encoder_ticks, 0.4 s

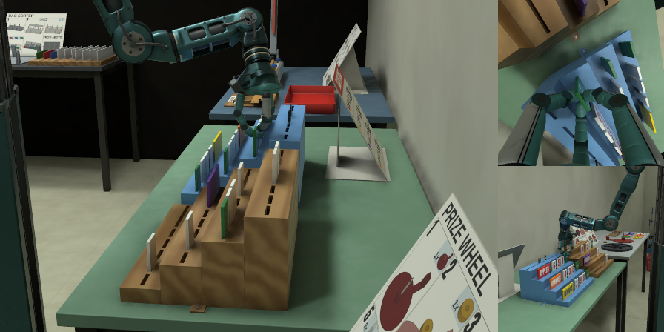R joints 3 16 88 -37 -94 -110, 472 -78 165, -4 4 -100, -19 98 4, 9, tips 0 -13 151, 10 6 151, -12 7 152. Torso joints 844. Base. Camera 143 -1437 519, 21 93 -30, 97 -22 -1
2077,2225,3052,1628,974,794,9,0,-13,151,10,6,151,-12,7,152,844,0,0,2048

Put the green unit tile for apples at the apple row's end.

2077,2222,3033,1629,992,808,14,0,-16,151,12,7,151,-14,8,151,844,0,0,2048
